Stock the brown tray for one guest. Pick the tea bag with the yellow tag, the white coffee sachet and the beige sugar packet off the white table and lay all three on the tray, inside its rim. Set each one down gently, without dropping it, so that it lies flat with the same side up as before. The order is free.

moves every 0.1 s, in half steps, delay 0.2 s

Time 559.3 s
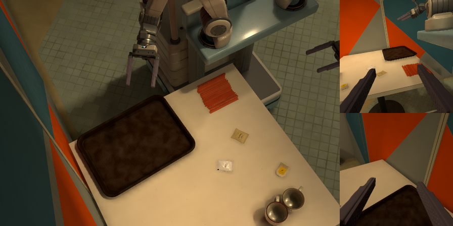C562 R459823452487529405401506515080e503741518 L622854494406507467467503594080e667778526

hold
R512506486501496498500
R534516464504488498500
R565532436506478497500
R591544409511468497500
R612554398514464496500
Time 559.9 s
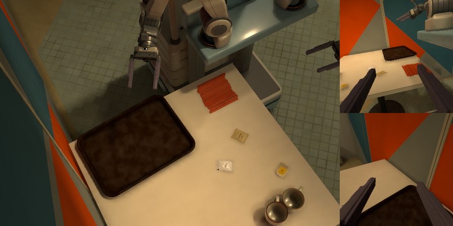C562 R461824448491530405401507512080e503741517 L622854494406507467467503594080e667778526

R622558392515460497500
R629560396514460499500
R631562400515460502500
R634564406516460504500
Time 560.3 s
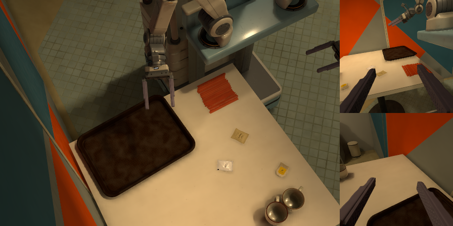C562 R478833432510537408401509493080e501743508 L622854494406507467467503594080e667778526

R638566413515462506500
R640570421514462508500
R643572428516464509500
R645572436515466511500
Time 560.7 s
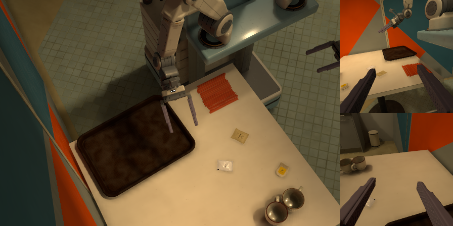C562 R497842418527544414404508475080e501747494 L622854494406507467467503594080e667778526

R647574444515466511500
R649576454514468512500
R651578462514468512500
R651580474513470514500
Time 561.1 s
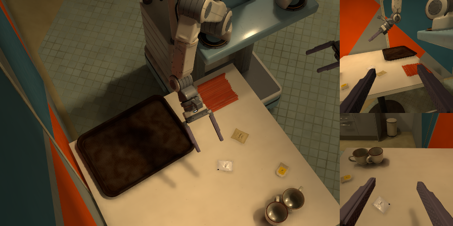C562 R523855405541554426411506455080e507752480 L622854494406507467467503594080e667778526

R652582484513470514500
R651584494512472516500
R652584504512472516500
R650586517512472516500
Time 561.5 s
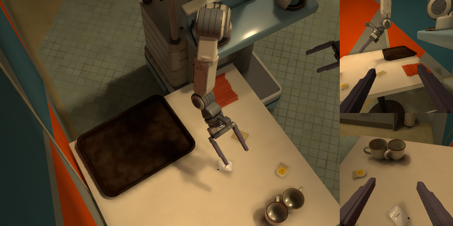C562 R547868400548562438420504441080e518759467 L622854494406507467467503594080e667778526

R647586525512472516500
R633580530510474515500
R614570531508478514500
R580550525506484510500
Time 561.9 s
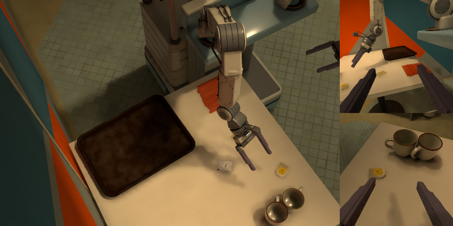C562 R571882402551570451430501429080e534767459 L622854494406507467467503594080e667778526

R547528515
hold
hold
hold
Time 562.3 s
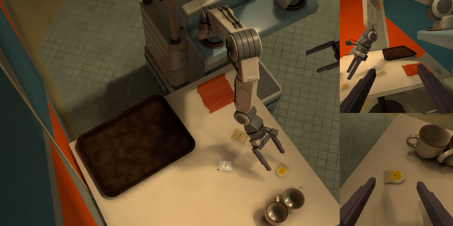C562 R584890406551575458436500423080e545773456 L622854494406507467467503594080e667778525

hold
R512510491500498500500
R527522481500496500500
R539540472500494500500
R542552471500494500500
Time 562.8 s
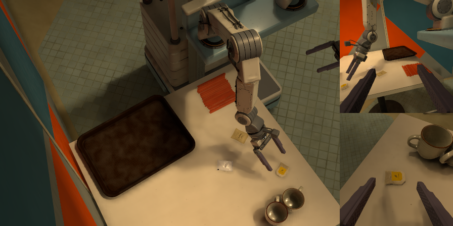C562 R585891405551575458437500423080e546773456 L622854494406507467467503594080e667778526

R534552478500494500500
R522544485
R511530493
R505522496
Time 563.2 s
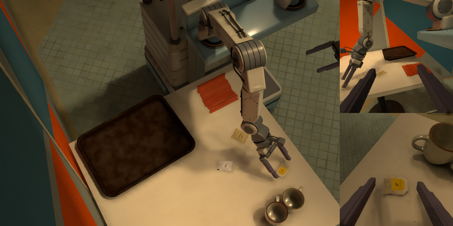C562 R591898401553575460439500421080e550781452 L622854494406507467467503594080e667778526

R501516498
R500514500
hold
R500508500
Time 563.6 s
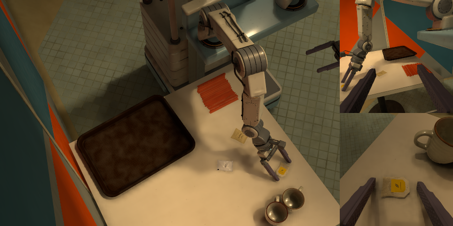C562 R592902400553575460440500420080e551786450 L622854494406507467467503594080e667778526

hold
hold
R500504500502500501462
R500502500
hold
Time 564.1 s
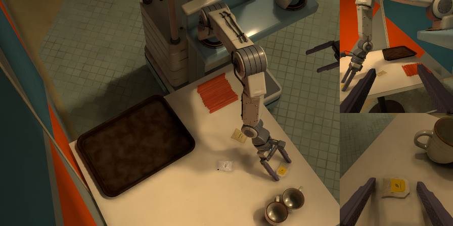C562 R592902400553574460440500420079e551786450 L622854494406507467467503594080e667778525

R502500501500500500500
hold
hold
R500490500
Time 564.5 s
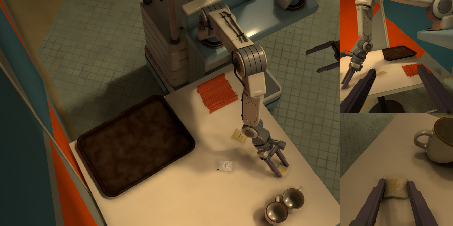C562 R592902400553575460439500420042e551786450 L622854494406507467467503594080e667778525

R497476501
R489456503
R476440505
R453430510
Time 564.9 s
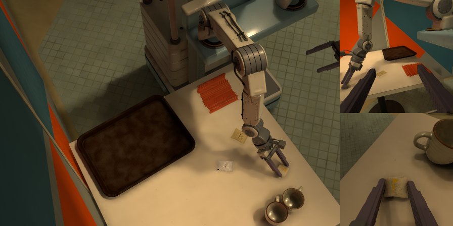C562 R592900400553575460440500420042e551785451 L622854494406507467467503594080e667778526

R435430513
R445448512
hold
hold
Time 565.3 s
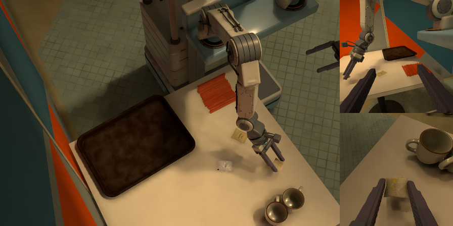C562 R586891401553575460439500420042e545775455 L622854494406507467467503594080e667778525

R497498501
hold
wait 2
R500500500
hold
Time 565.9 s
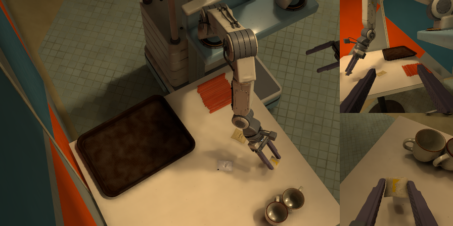C562 R582887402553575460440500420042e542772456 L622854494406507467467503594080e667778526

hold
R467498504500506500500
R433498512502514501500
R390496520502522501500
R363494525502528501500
R345494529500530500500
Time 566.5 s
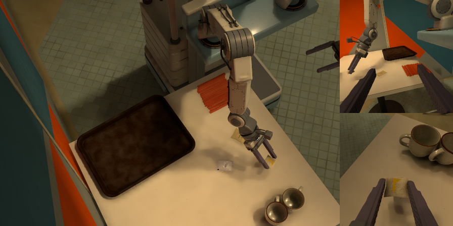C562 R576887403551575458436500423042e540771456 L622854494406507467467503594080e667778525

R340494530499532502500
R337496531501532503500
R337496531501532503500
R337496531502532501500
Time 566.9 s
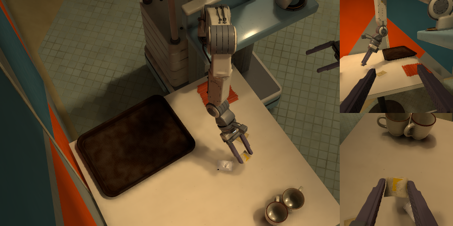C562 R552886408543575450424500435042e527768458 L622854494406507467467503594080e667778526

R337498531502532501500
R337498531502532501500
R337500531502532501500
R336502533502532501500
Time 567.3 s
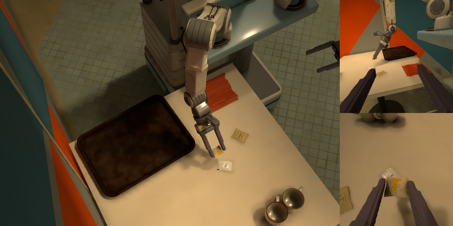C562 R526886414533576444414500449042e511765462 L622854494406507467467503594080e667778526

R336504533502532501500
R336506533502532501500
R334508532502532501500
R336512533502534501500
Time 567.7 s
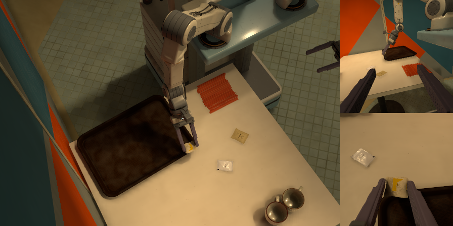C562 R499886419523576439406500465042e495765469 L622854494406507467467503594080e667778525

R336518533502534501500
R339526532502532501500
R343532532501530503500
R362542527499524502500
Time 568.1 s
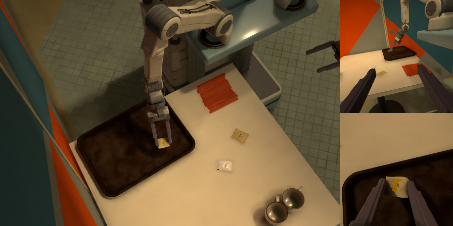C562 R476888424513577437402501481042e482768477 L622854494406507467467503594080e667778526

R389546524499518502500
R424548516
R452544512
R474536506502502501500
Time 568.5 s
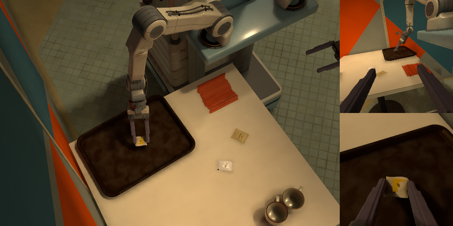C562 R451895429503576436400500496042e470775483 L622854494406507467467503594080e667778526

R487526502
hold
hold
R500502500
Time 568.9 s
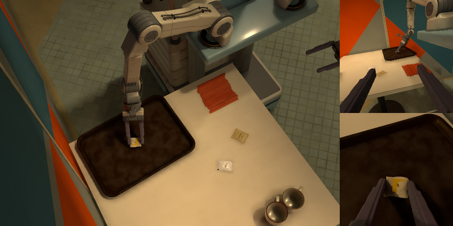C562 R447900430502577436400500497042e465781484 L622854494406507467467503594080e667778526

hold
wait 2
R500500500500500500538
hold
hold
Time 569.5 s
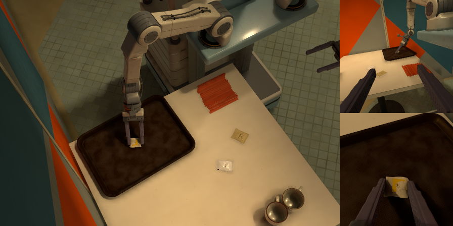C562 R447901430502577436400500497042e465782483 L622854494406507467467503594080e667778525

hold
hold
hold
R504480500499498502500
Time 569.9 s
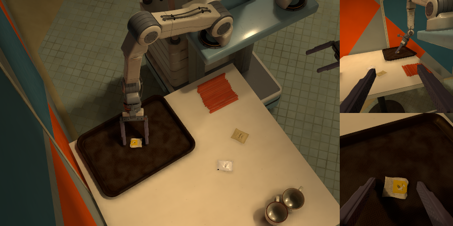C562 R447901430502577436400500497080e465782483 L622854494406507467467503594080e667778526

R511460497496496502500
R536436489496488502500
R565426480495476501500
R603432469497462498500
R632444463498450496500
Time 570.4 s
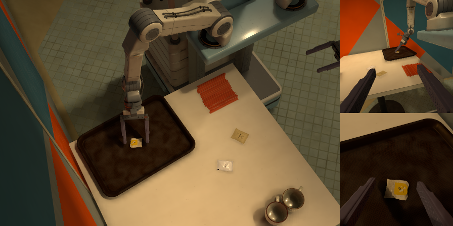C562 R448896430502576435400498495080e467778484 L622854494406507467467503594080e667778525

R653464459500440496500
R663478457501434494500
R666492459501430494500
R668500460503428495500
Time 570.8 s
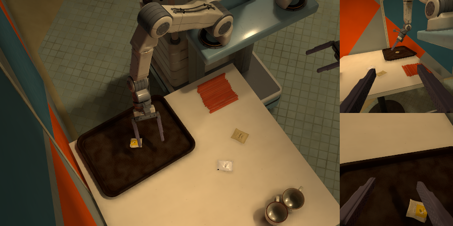C562 R467886424518575437404499471080e476770481 L622854494406507467467503594080e667778525

R667508462502426497500
R664512463503424499500
R662516464502422501500
R656518465500422504500
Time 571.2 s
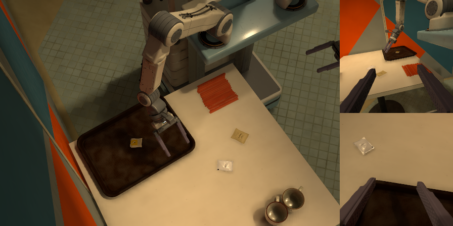C562 R494886417543575450423502436080e485770471 L622854494406507467467503594080e667778526

R639518471499430506500
R612514477499442506500
R573510484500462504500
R537504491
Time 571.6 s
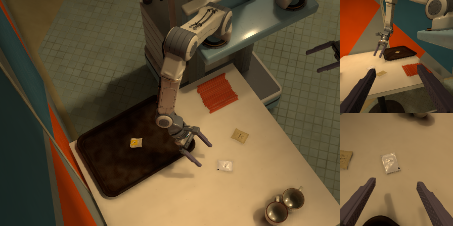C562 R519888411558577473457501410080e497775460 L622854494406507467467503594080e667778526

hold
hold
hold
hold
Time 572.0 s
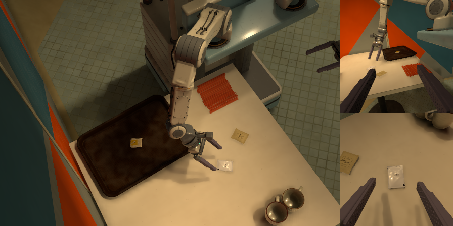C562 R528890409560578483472501404080e503777456 L622854494406507467467503594080e667778526

R500500500
R503502499498498499500
R518514497498494499500
R533528491498490499500
R544546488498486499500
R544558488500486500500
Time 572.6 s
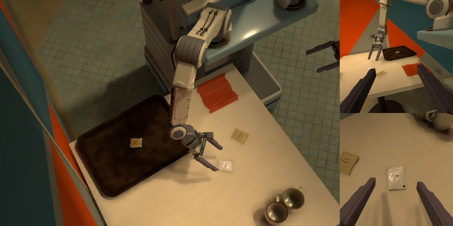C562 R530891408561577483474500404080e503778455 L622854494406507467467503594080e667778526

R533556491500490500500
R521544496
R508530498
R503520499
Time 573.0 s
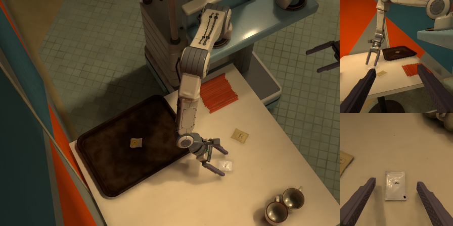C562 R536899406562577488481500402080e506786450 L622854494406507467467503594080e667778526

hold
hold
hold
R499502502500500500460
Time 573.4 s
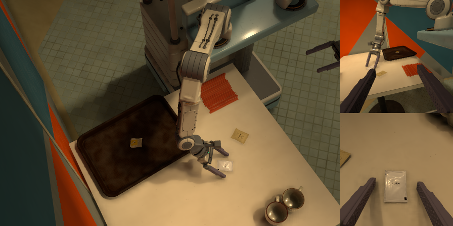C562 R537902406562577488481500402080e507789448 L622854494406507467467503594080e667778526

R497500501499500502460
R497500501499500502472
hold
R498500499500500500497
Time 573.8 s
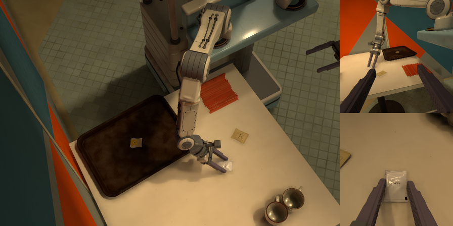C562 R536902406562577488481500402040e507789448 L622854494406507467467503594080e667778526

hold
R499490502
R496476502
R490456506
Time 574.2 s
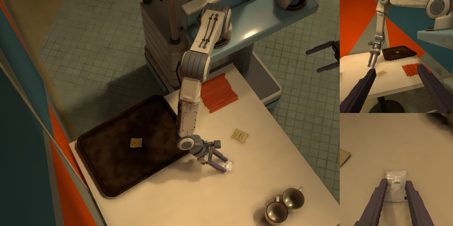C562 R536902406562577488481500402035e507789449 L622854494406507467467503594080e667778526

R478440510
R458430522500500500503
R443430532
R450448527500500500497
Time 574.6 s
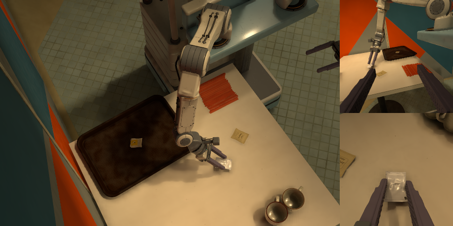C562 R535897407562577488481500402035e506784451 L622854494406507467467503594080e667778525

hold
hold
R496498502
hold
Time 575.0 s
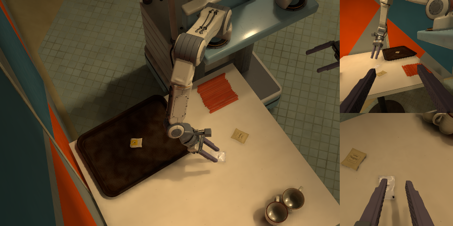C562 R527887411562577487481500402035e502777456 L622854494406507467467503594080e667778526

hold
R500500500500500500503
hold
hold
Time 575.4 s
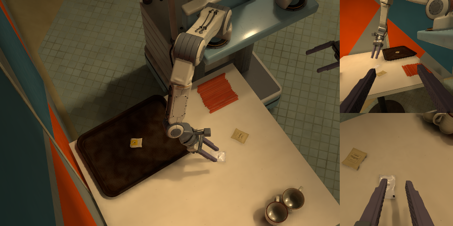C562 R527887411562577488481500402035e502776457 L622854494406507467467503594080e667778526

hold
R504502498490502513540
R506504497481504528540
R509506496472504549512
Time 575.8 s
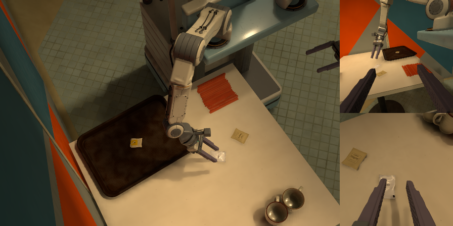C562 R527887411562577487481500402053e502776457 L622854494406507467467503594080e667778525

R508508498469500565500
R506508501471492575500
R504506505477486581500
R502504508485480582500
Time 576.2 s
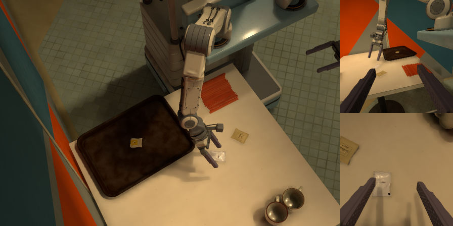C562 R529889410540588475482480404080e510769459 L622854494406507467467503594080e667778526

R502502508491478580500
R503500506496478579500
R503500506503478583500
R504500509511480585500
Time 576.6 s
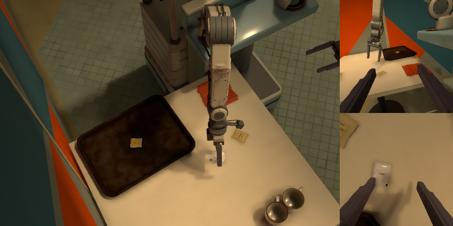C562 R529889411506595469501469405080e526763462 L622854494406507467467503594080e667778525

R506500513520484585500
R506500513522490577500
R506500513525496565500
R505500512518500545500
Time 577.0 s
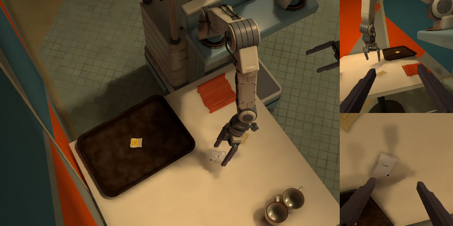C562 R530890412461588473527482405080e543766461 L622854494406507467467503594080e667778526

R502500508511500525500
hold
R500500500
hold
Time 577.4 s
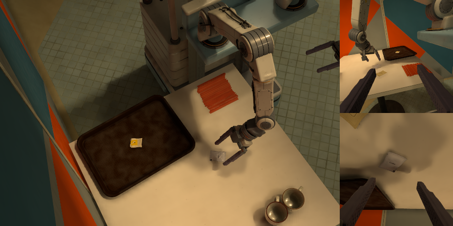C562 R531890414441579481530499405080e555775458 L622854494406507467467503594080e667778526

hold
hold
R510514503500506500500
R517530507500512500500
R523550508500516500500
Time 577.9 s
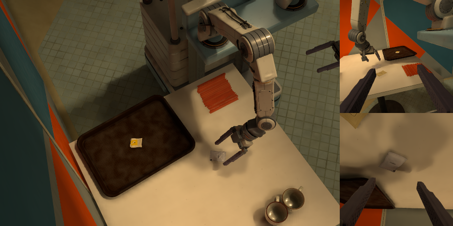C562 R531890414441578481530500405080e555775458 L622854494406507467467503594080e667778526

R521560507500514500500
R515556506
R507544504
R503528502500502500500
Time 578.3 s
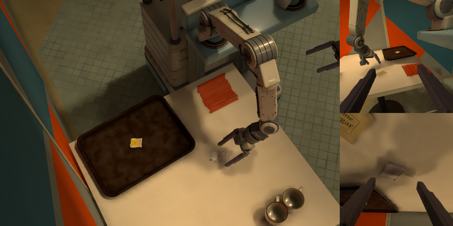C562 R534896415439578485524500403080e558781456 L622854494406507467467503594080e667778526

R502518501
hold
R500506500
hold
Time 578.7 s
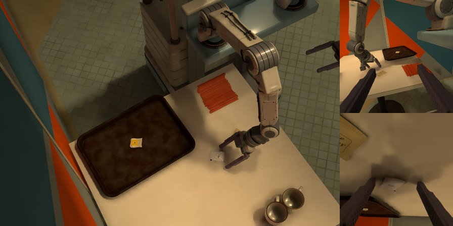C562 R535902415439578487521500402080e560787454 L622854494406507467467503594080e667778525

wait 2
R500486500498500496500
R498464499495498493500
R492438498486498480500
R488424497479498465500
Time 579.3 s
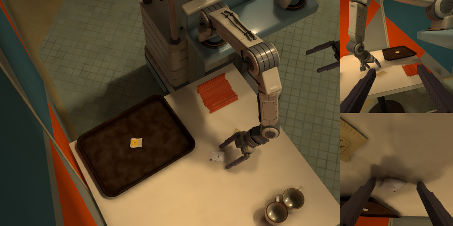C562 R535902415439578486521500402080e560787454 L622854494406507467467503594080e667778526

R482432499475500447500
R478448501476504433500
R479468504481512425500
R478482506486518420500
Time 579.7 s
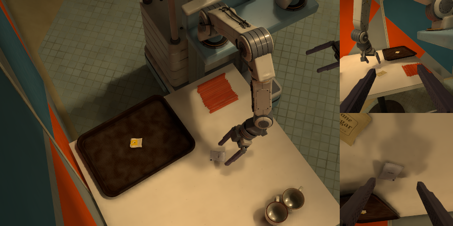C562 R533892415452585477521486403080e552772459 L622854494406507467467503594080e667778525

R479494509493522420500
R481500510498524418500
R481504510506524418500
R481506510512522419500
